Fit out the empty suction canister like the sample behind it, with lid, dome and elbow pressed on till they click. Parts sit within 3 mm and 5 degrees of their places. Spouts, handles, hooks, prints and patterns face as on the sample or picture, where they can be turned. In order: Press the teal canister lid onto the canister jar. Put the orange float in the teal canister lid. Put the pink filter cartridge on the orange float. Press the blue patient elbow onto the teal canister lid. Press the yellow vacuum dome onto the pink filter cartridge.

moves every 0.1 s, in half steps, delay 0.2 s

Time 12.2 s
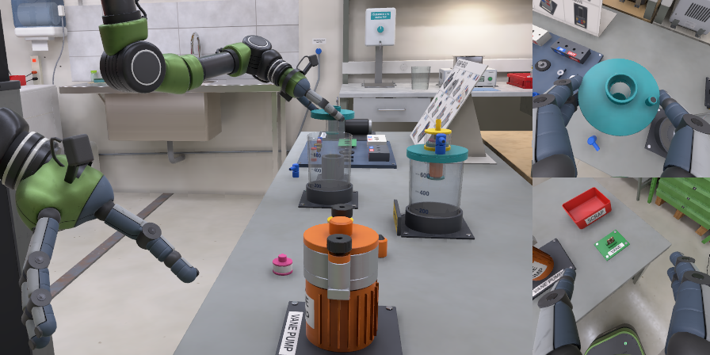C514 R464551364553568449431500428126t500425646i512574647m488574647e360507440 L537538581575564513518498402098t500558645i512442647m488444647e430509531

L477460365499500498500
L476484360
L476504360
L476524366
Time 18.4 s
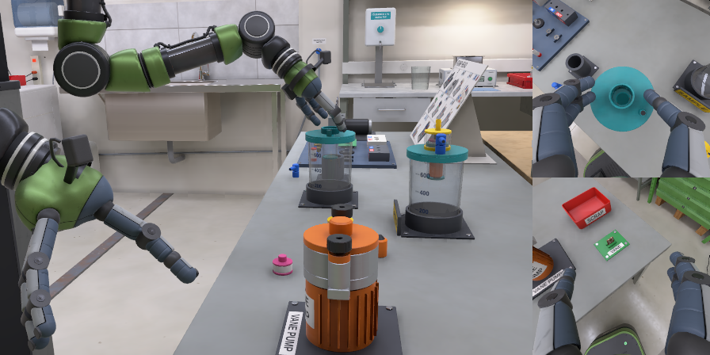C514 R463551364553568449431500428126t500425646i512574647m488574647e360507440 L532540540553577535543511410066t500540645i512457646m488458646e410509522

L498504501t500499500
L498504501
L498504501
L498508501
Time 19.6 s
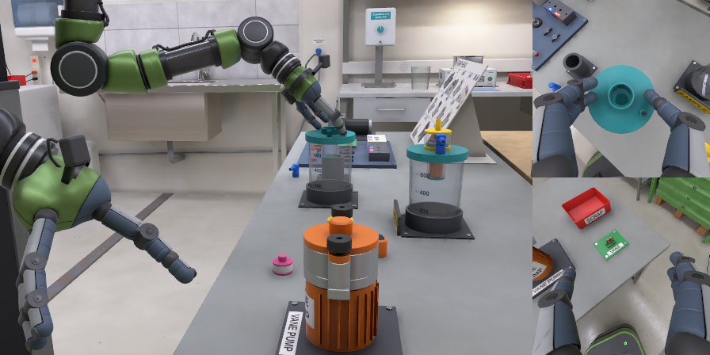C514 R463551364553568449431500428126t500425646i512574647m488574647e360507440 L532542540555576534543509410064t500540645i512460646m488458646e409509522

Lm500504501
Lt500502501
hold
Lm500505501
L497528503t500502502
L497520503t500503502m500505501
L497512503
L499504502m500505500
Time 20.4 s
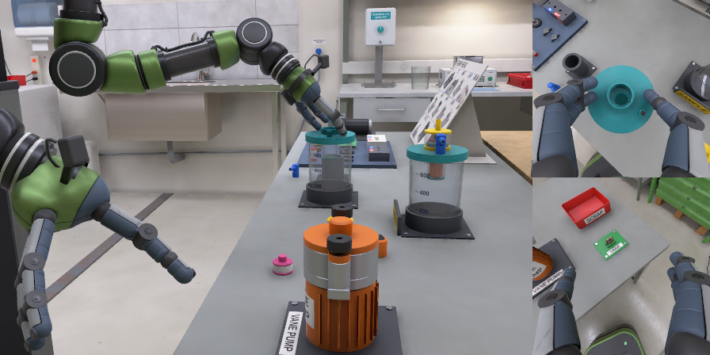C514 R463551364553568449431500428126t500425646i512574647m488574647e361507440 L532542540556575534543509410064t500540645i512460646m488459647e409509522

L496492501m500505500
L491480496502502508500t500502500
L484460479500506508500m500501499
L477440452499512511500t500500499m500497499
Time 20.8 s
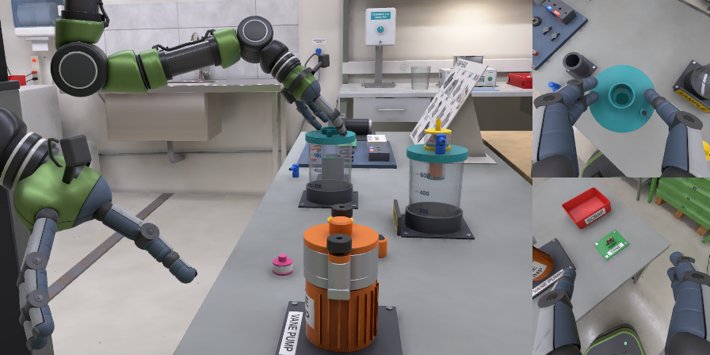C514 R463551364553568449431500428126t500425646i512574647m488574647e360507440 L531542540555577534543509410064t500542647i512460646m488462647e409509522

L477440419495516514500t500497499i500505500m500501500
L486460390494520518500t500496499m500501500
L499488370491524523500t500495499i500505500m500505500
L512512363492526525500t500495500i500505500
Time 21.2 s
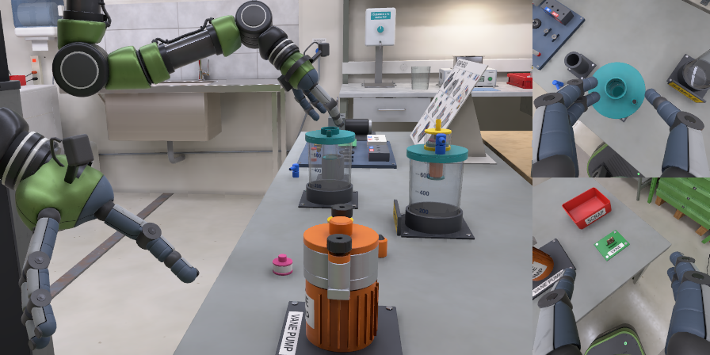C514 R463551364553568449431500428126t500425646i512574647m488574647e360507440 L529534532552580530537511408062t500542646i512462646m488463647e411509523

L520532361490528525500t500495500i500505500m500505500
L524542362490528525500t500495500i500505500m500504500
L527550365490528525500t500495500i500505500m500505500
L527554367491530527500t500495500i500505500m500505500
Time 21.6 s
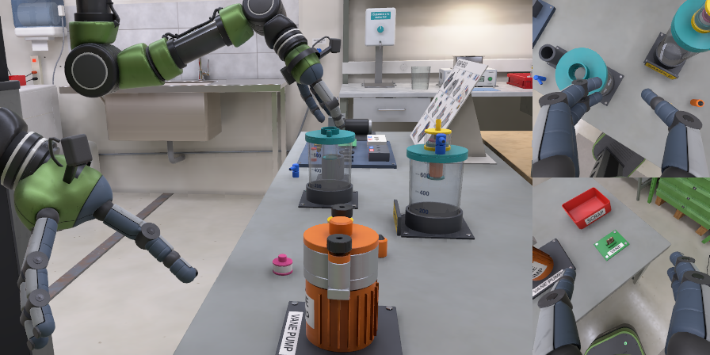C514 R463551364553568449431500428126t500425646i512574647m488574647e360507440 L530535514545586522525511404053t500537646i512466647m488467647e417510524

L528556369491530527500t500495500i500505500m500505500
L530558370488530526500t500495500
L530562370490528525500t500489497i500508498m500508498
L531564372490528523500t500498500i500501500m500501500
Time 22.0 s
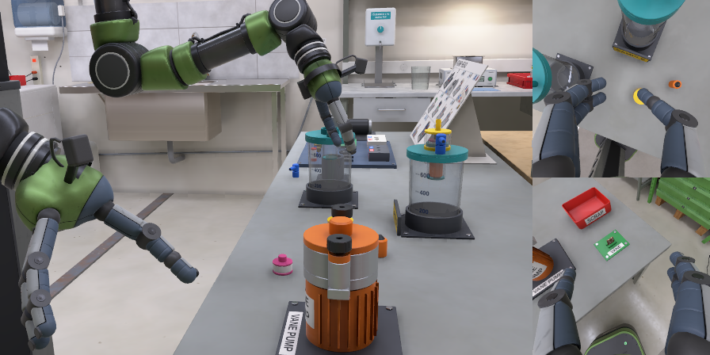C514 R464551364553568449431500428126t500425646i512574647m488574647e360507440 L535544491534594511507509401041t500530646i512473647m488473647e434509521

L530568377491526523500
L528572385491524521500m500497501
L523570407492518517500
L516562436493514512500
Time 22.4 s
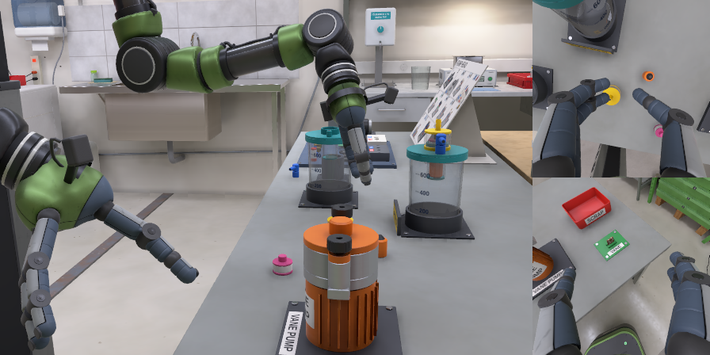C514 R464551364553568449431500428126t500425646i512574647m488574647e360507440 L539553473524597503493505400033t500526645i512476646m488476646e445507517

L509546465496508507500
hold
hold
L498504499
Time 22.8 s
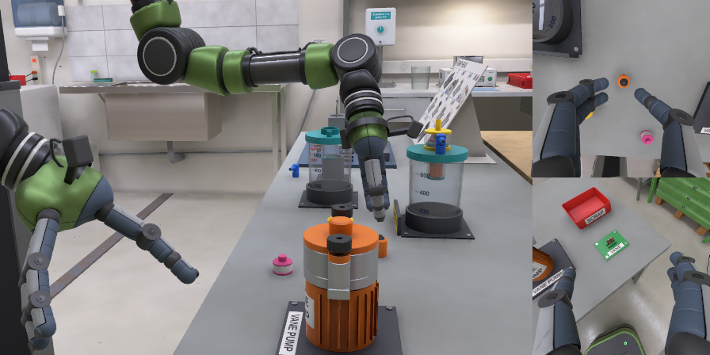C514 R464551364553568449431500428126t500425646i512574647m488574647e360507440 L542564461516599498484501401036t500527645i512475646m488474647e455503511

hold
L498500501
hold
L498504501
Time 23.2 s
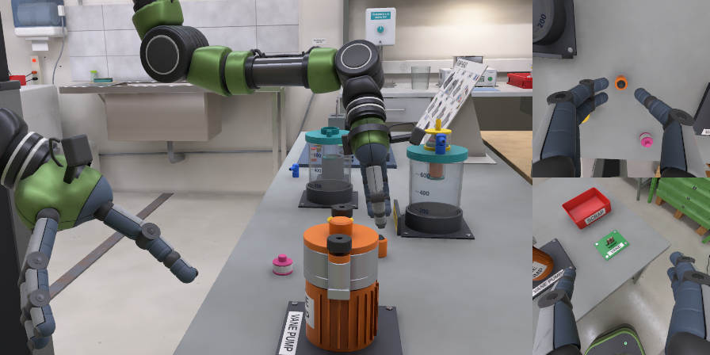C514 R463551364553568449431500428126t500425646i512574647m488574647e360507440 L542565460515599498484500401036t500527645i512475646m488474647e456502511

L498516501
L498532501
L498548499
L498552499t500498500i500501500m500501500
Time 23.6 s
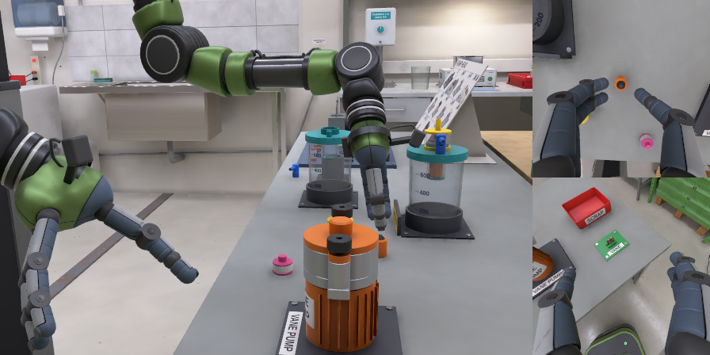C514 R464551364553568449431500428126t500425646i512574647m488574647e360507440 L542567460515599498484500401036t500527645i512475646m488474647e456502511

L498548499t500495499i500503499m500504499
L498534501t500499500i500501500m500501500
Lt500496499i500503499m500504499
Lt500499500i500500501m500500501
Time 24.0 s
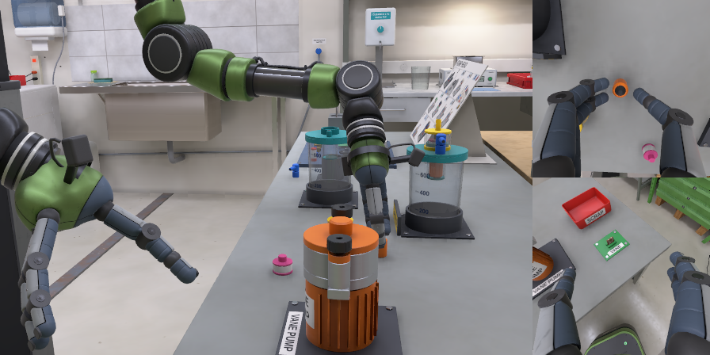C514 R464551364553568449431500428126t500425646i512574647m488574647e360507440 L542575460515599498484500401031t500524645i512476646m488476646e458502510

Lt500496499i500503500m500503500
Lt500497501i500504501m500504501
Lt500497501m500505500
Lt500497501i500505500m500505500
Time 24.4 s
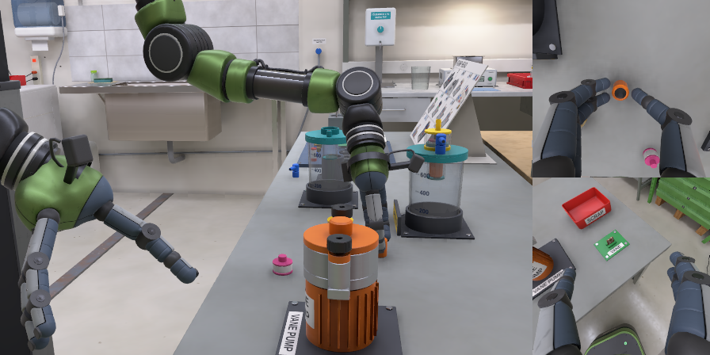C514 R463551364553568449431500428126t500425646i512574647m488574647e360507440 L542576460515599498484500401026t500522645i512478646m488478647e458502510

Lt500495500i500505500m500505500
Lt500495500i500505500m500505500
Lt500495500i500505500m500505500
Lt500499500i500501500m500501500
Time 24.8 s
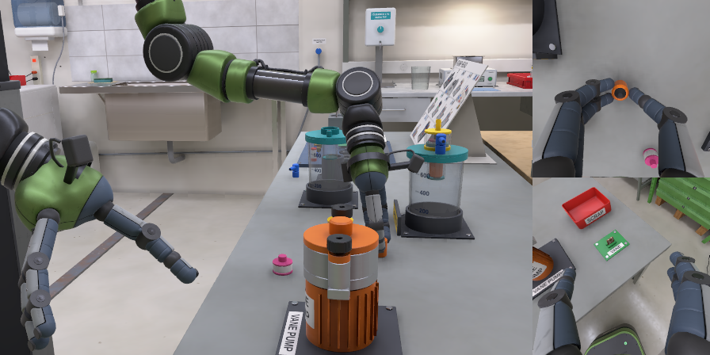C514 R464551364553568449431500428126t500425646i512574647m488574647e360507440 L542576460515599498484500401018t500518646i512483647m488484647e458502510

Lt500496498i500503499m500503499
Lt500492497i500506498m500505498
Lt500490496i500507497m500507497
Li500507497
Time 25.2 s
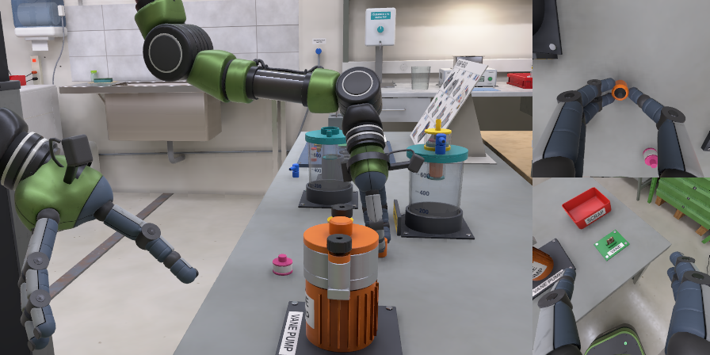C514 R463551364553568449431500428126t500425646i512574647m488574647e360507440 L542576460515599498484500401016t500517646i512483647m488484647e458502510

Li500508497m500507497
hold
hold
L498484499
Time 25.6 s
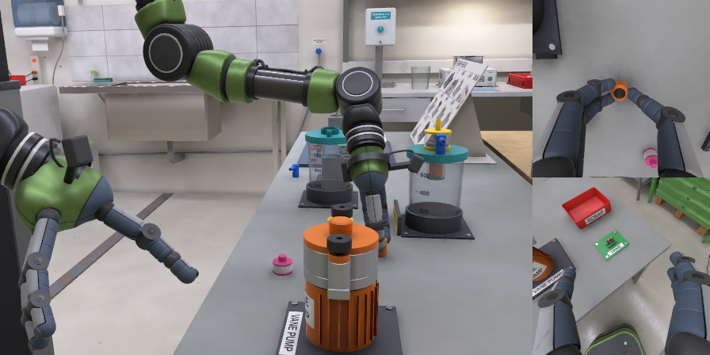C514 R464551364553568449431500428126t500425646i512574647m488574647e360507440 L542576460515599498484500401015t500516645i512484647m488485646e458502510

L498468501500498500500
L498448509500494500500
L496434524500490500500
L492426556500484500500
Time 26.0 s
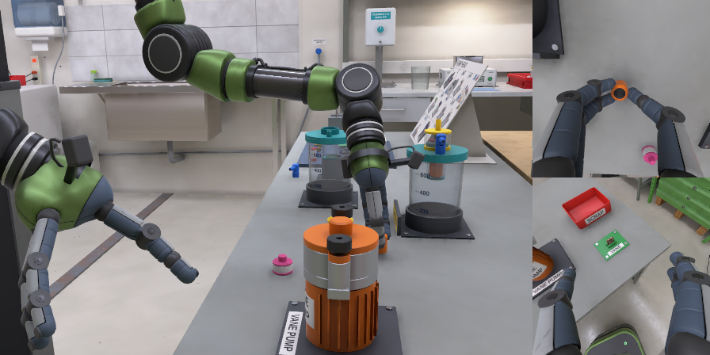C514 R464551364553568449431500428126t500425646i512574647m488574647e360507440 L542573460515599498485500401015t500516645i512484647m488485646e457502510

L485424586500480500500
L483424610500474500500
L482424622500472500500
L481426627500470500500
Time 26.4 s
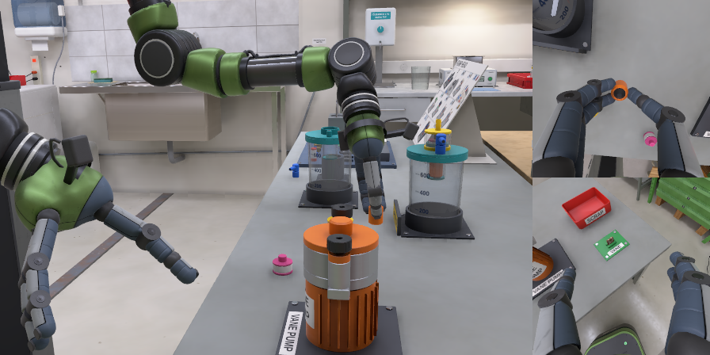C514 R463551364553568449431500428126t500425646i512574647m488574647e360507440 L541561470516599499494500400015t500516645i512484647m488485646e451505515

L481428627502468501500
L481430627502468501500
L481430627502466501500
L480430629502466501500
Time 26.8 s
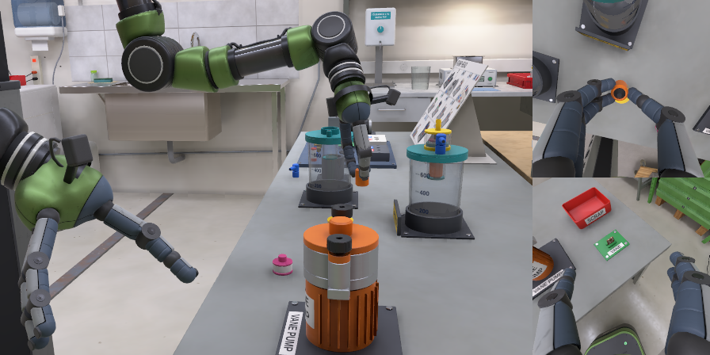C514 R463551364553568449431500428126t500425646i512574647m488574647e360507440 L539552487516599501508500400015t500516645i512484647m488485646e445507520

L480430629502466499500
L480432631502468499500
L480434631500468500500
L482434631501470502500
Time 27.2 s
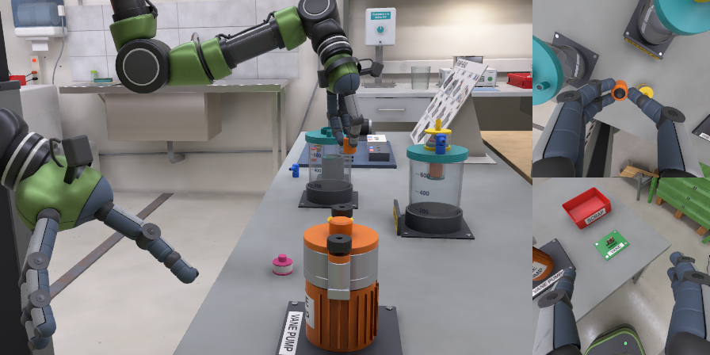C514 R464551364553568449431500428126t500425646i512574647m488574647e360507440 L536541507515599504526500403015t500516645i512484647m488485646e440508523

L482436629501470502500
L482442622502474501500
L484454612502478501500
L487486584502482499500
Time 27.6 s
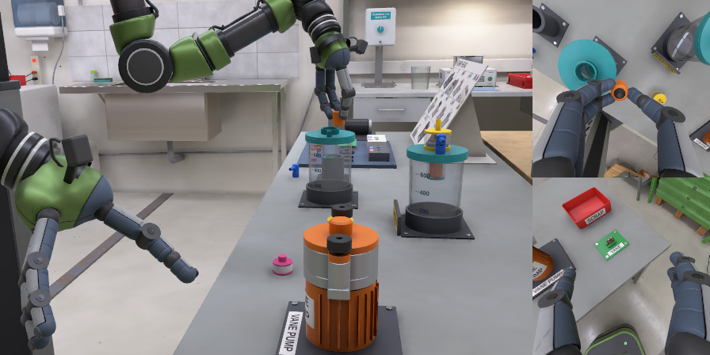C514 R464551364553568449431500428126t500425646i512574647m488574647e360507440 L534531527514599506541500409015t500516645i512484647m488485646e439508526

L491518552502488499500
L494536524502492499500
L496538507502494499500
L496526501
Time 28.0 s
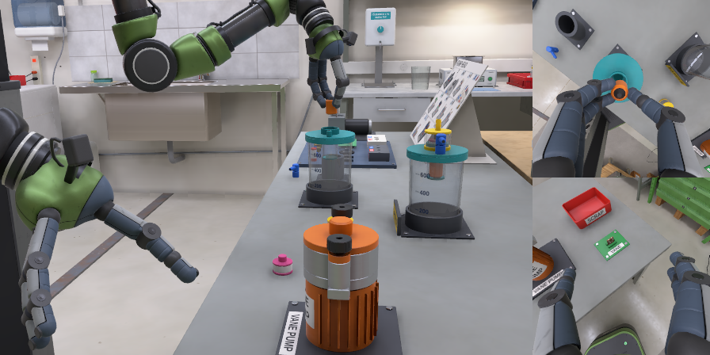C514 R464551364553568449431500428126t500425646i512574647m488574647e360507440 L532530540513599508549500413015t500516645i512484647m488485646e439508529

hold
hold
hold
hold
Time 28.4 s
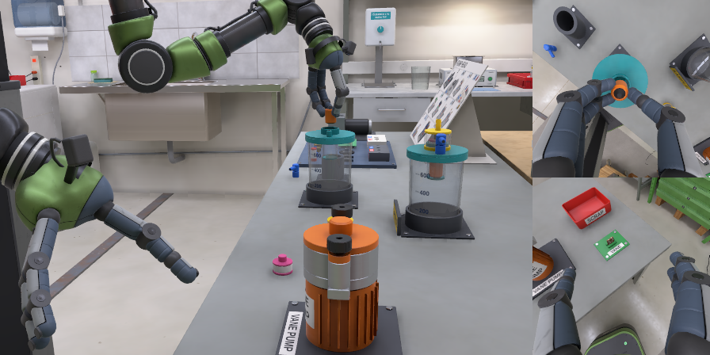C514 R464551364553568449431500428126t500425646i512574647m488574647e360507440 L532534540513599509551501414015t500516645i512484647m488485646e438508528

hold
L498500499
L498504499498500501500
L498508499
L498510499
L496512501
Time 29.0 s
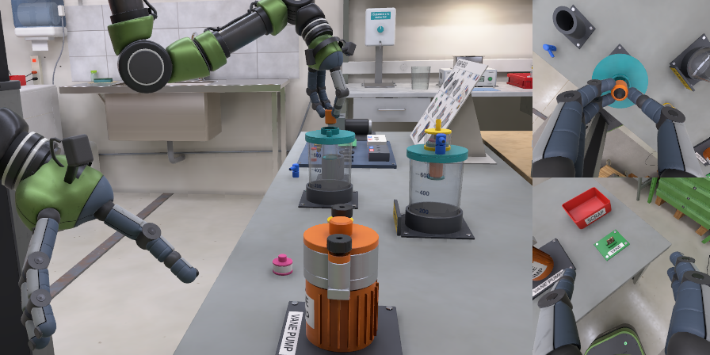C514 R464551364553568449431500428126t500425646i512574647m488574647e360507440 L532534540513599508551501414015t500516645i512484647m488485646e438508528

L496512501
L496512501
L498512501
L498512501
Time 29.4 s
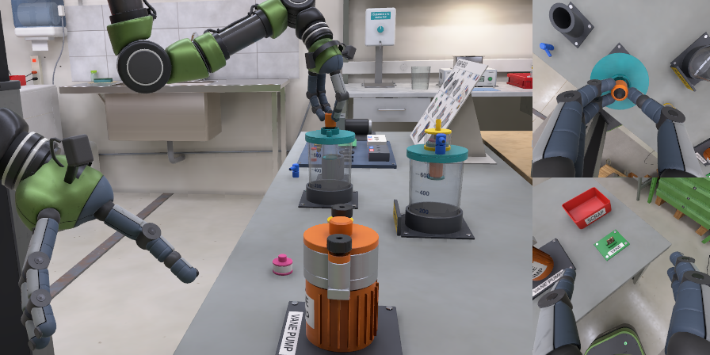C514 R464551364553568449431500428126t500425646i512574647m488574647e360507440 L532536540512599508551500414015t500516645i512484647m488485646e437509528

L498512499
L498510499
hold
hold
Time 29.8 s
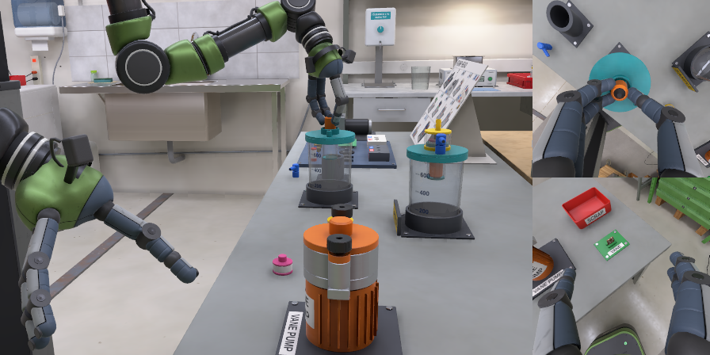C514 R464551364553568449431500428126t500425646i512574647m488574647e360507440 L532538540512599508551500414015t500516645i512484647m488485646e436509528

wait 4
L496498501
hold
hold
Lt500496499i500504499m500503499
Lt500501500i500501500m500501500
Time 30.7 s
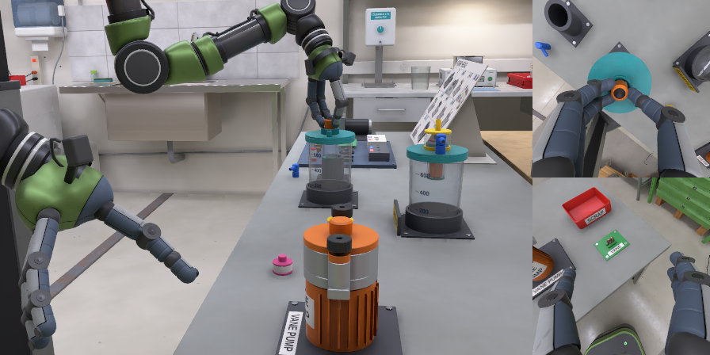C514 R464551364553568449431500428126t500425646i512574647m488574647e360507440 L531539540512599508551500414015t500516645i512484647m488485646e436509528

Lt500502500i500498500m500499500
Lt500503500i500497500m500497500
Lt500503500i500496500m500496500
Lt500507500i500492500m500491500
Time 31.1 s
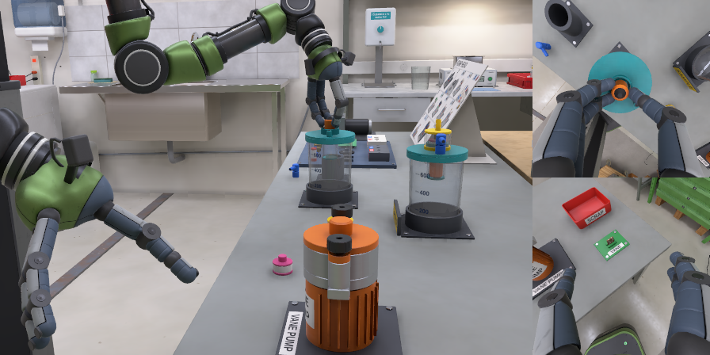C514 R464551364553568449431500428126t500425646i512574647m488574647e360507440 L531539540512599508551500414019t500518645i512482647m488484647e436509528

Lt500507500
hold
hold
hold
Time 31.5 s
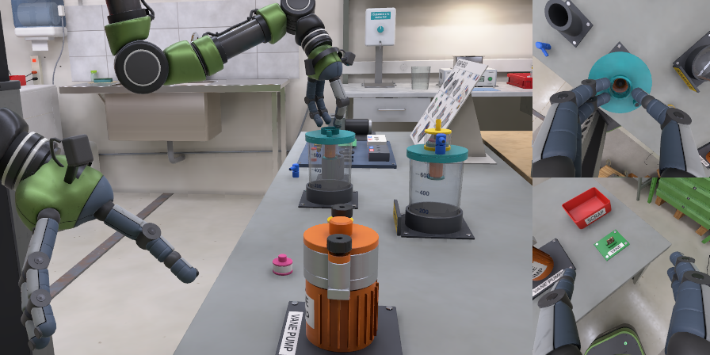C514 R464551364553568449431500428126t500425646i512574647m488574647e360507440 L531539540512599508551500414033t500525646i512475647m488476647e436509528

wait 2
L494484493501502502500
L491474480501506502500
L481470449501512502500
L470478415499518504500t500504500i500497500m500496500
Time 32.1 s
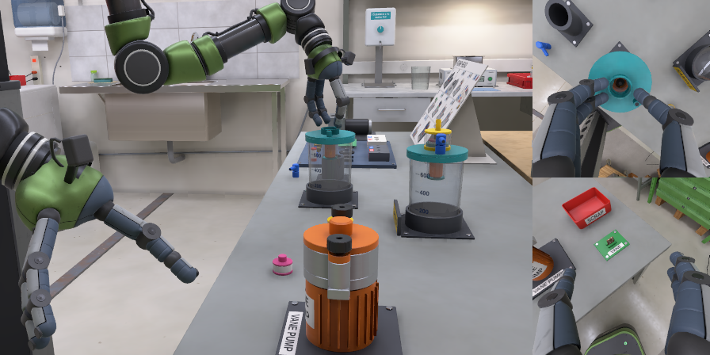C514 R464551364553568449431500428126t500425646i512574647m488574647e360507440 L531537539512599508550501413035t500526646i512474647m488475647e436509528

L460490384499524504500i500496500
L455502367499530504500t500504500m500496500
L451514360500534506500
L453520357500536506500
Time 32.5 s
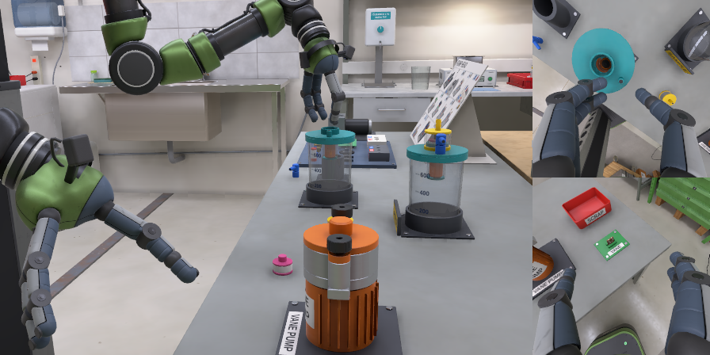C514 R464551364553568449431500428126t500425646i512574647m488574647e360507440 L527535527511599507542502409041t500529646i512472647m488472647e434509526

L453526359500536506500
L455528359500538506500
L453530359500538506500
L453532359500540508500
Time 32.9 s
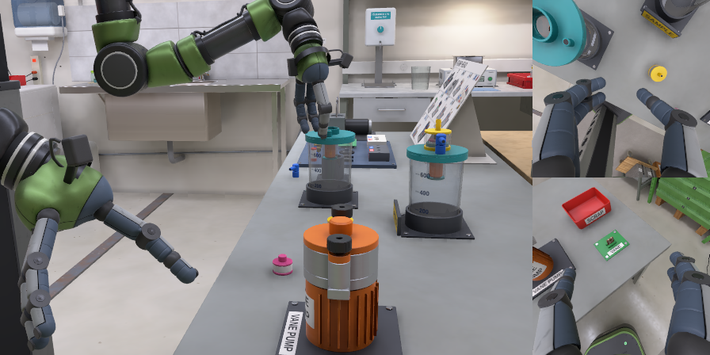C514 R463551364553568449431500428126t500425646i512574647m488574647e360507440 L520539502509599506522504403043t500531646i512470647m488470647e429510524

L453534359500540508500
L455536359498540509500
L456542361498538507500
L456546363498538507500
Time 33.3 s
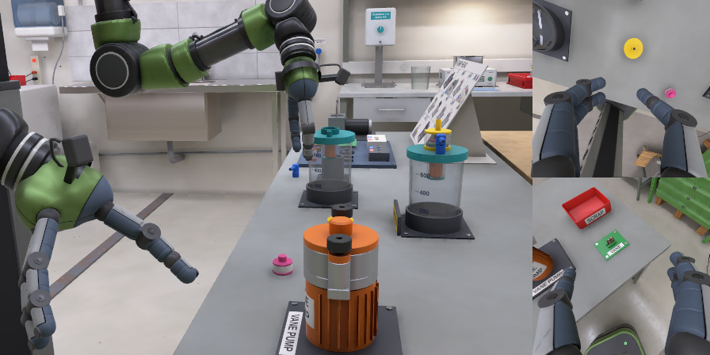C514 R463551364553568449431500428126t500425646i512574647m488574647e360507440 L514543483506600505504505400043t500531646i512470647m488470647e429509522

L457552365498536507500
L456560369500534506500
L461572380499532504500
L465584397499530504500
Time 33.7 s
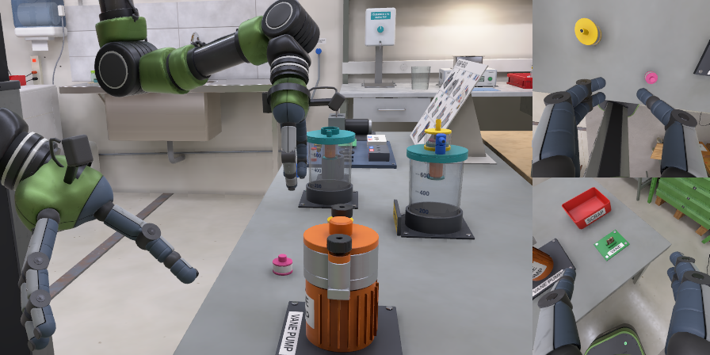C514 R463551364553568449431500428126t500425646i512574647m488574647e360507440 L507552460503600504482504402043t500531646i512470647m488470647e434509518

L476580430499522504500
L486568460499516502500
L494544485
hold
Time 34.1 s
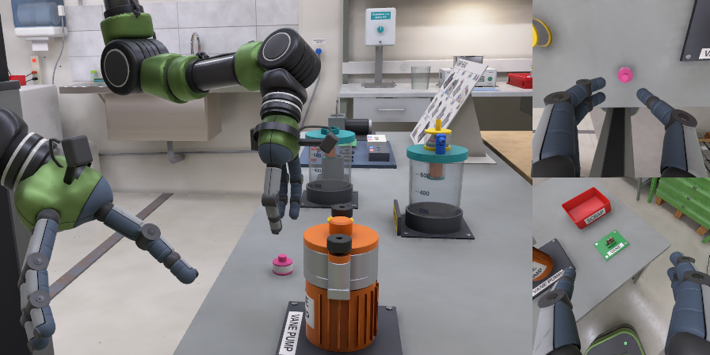C514 R463551364553568449431500428126t500425646i512574647m488574647e360507440 L502564446501600504469504405043t500531646i512470647m488470647e438508513

L498508501498502501500
hold
hold
hold
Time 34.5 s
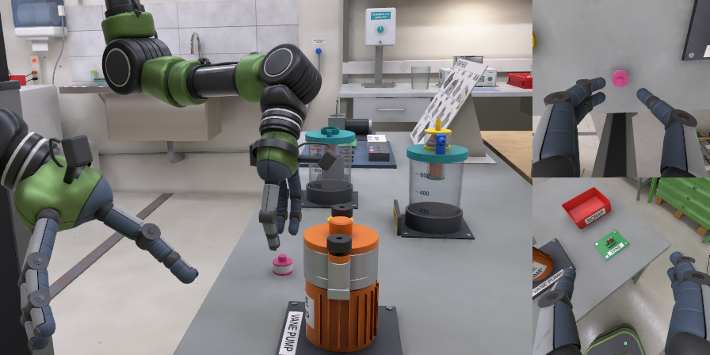C514 R463551364553568449431500428126t500425646i512574647m488574647e360507440 L502567446501600503467503406043t500531646i512470647m488470647e438508512

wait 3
L499498502
hold
hold
L499512502
L501524504
L502544506
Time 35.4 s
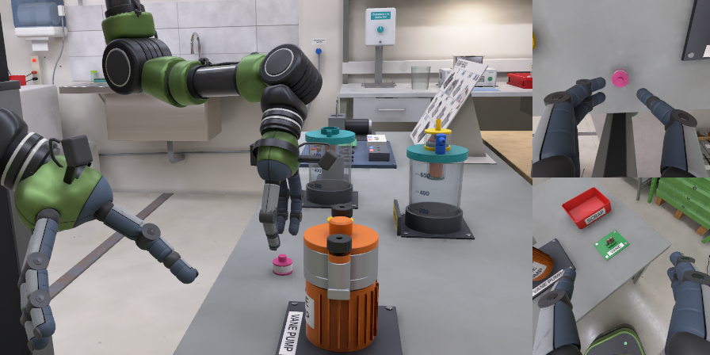C514 R463551364553568449431500428126t500425646i512574647m488574647e360507440 L502567446501600503467503406043t500531646i512470647m488470647e438508512

L502556506t500499500i500501500
L499554504t500496499i500504499m500503499
L499544504499498498500t500497500i500503500m500503500
L499526502t500497499i500503499
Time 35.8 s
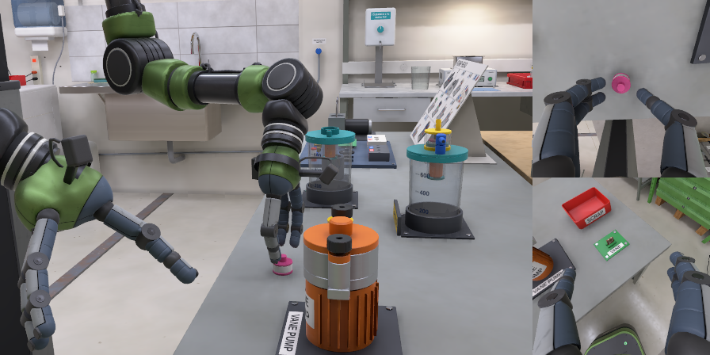C514 R463551364553568449431500428126t500425646i512574647m488574647e360507440 L503573446501600503467503406043t500530646i512471647m488470647e439508512

Lt500499500i500501500
hold
Lt500497500i500504500m500504500
Lt500496500m500505500
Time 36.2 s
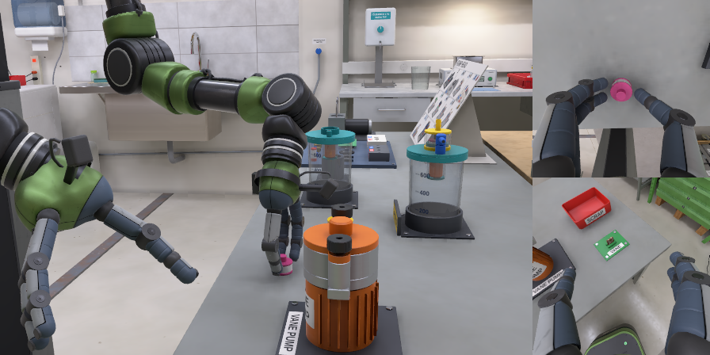C514 R463551364553568449431500428126t500425646i512574647m488574647e360507440 L503578447501600503467503406037t500527645i512474646m488473647e439508512

Li500505500m500505500
Lt500496500i500505500m500505500
Lt500496500i500504500m500505500
Li500505500m500505500
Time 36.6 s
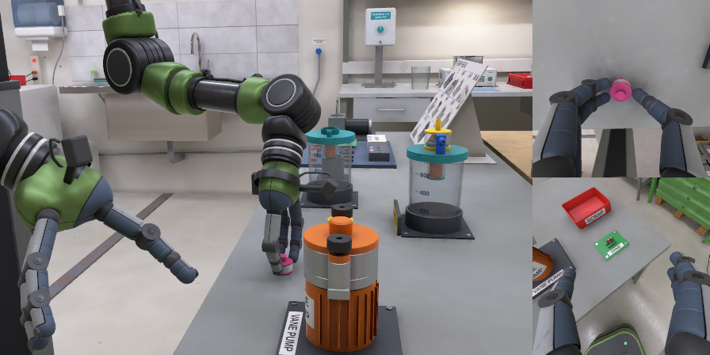C514 R463551364553568449431500428126t500425646i512574647m488574647e360507440 L503578447501600503467503406029t500524645i512478646m488478647e439508512

Lt500501500i500499500m500505500
Lt500498499i500502499m500502499
Lt500494498i500504498m500503498
Lt500491497i500506498m500504498
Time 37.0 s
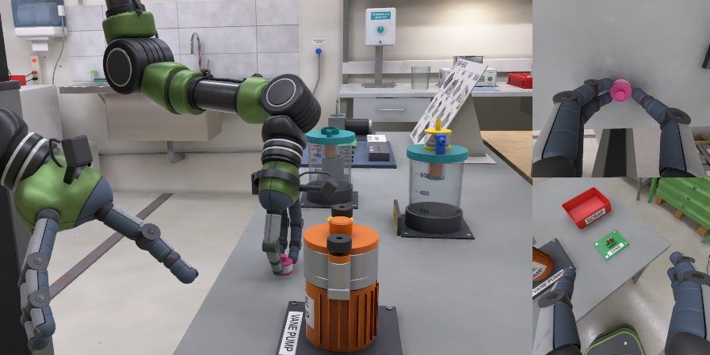C514 R463551364553568449431500428126t500425646i512574647m488574647e360507440 L503578447501600503467503406026t500523645i512480647m488482647e439508512

Lt500494499i500504499m500503499
hold
hold
L498484499m500504499
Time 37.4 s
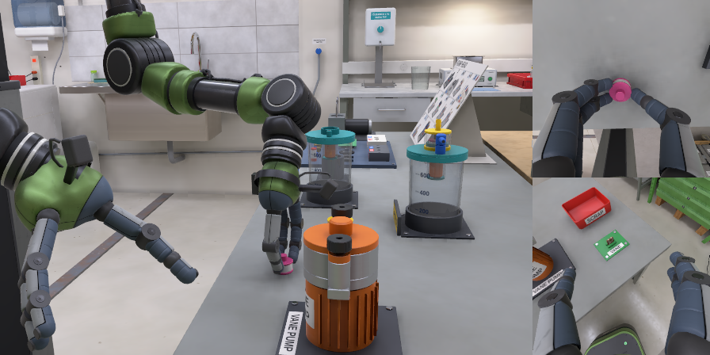C514 R463551364553568449431500428126t500425646i512574647m488574647e360507440 L503578447501600503467503406024t500521645i512480646m488481646e439508512

L498468501500498500500
L503448510500492500500
L508434529500488500500
L518430561500480500500
